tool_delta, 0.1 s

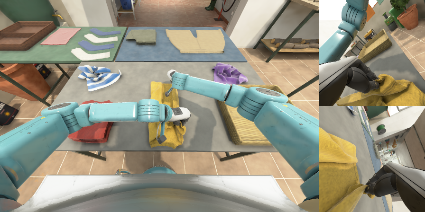R 101 481 515, 33 87 38, -42 -22 88, 0, tips 15 39 125, 22 50 126, 6 51 125. L 103 457 213, 19 98 8, -90 20 -38, 0, tips 15 -36 125, 22 -50 126, 5 -48 125. Base. Head 0 56. Camera 1331, 0 83 56, 100 0 0

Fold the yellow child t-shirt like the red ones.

R510502501500487506500t505541477i496473485m499487492 L494515505509500500500t505460478i496527485m501512493 E500499
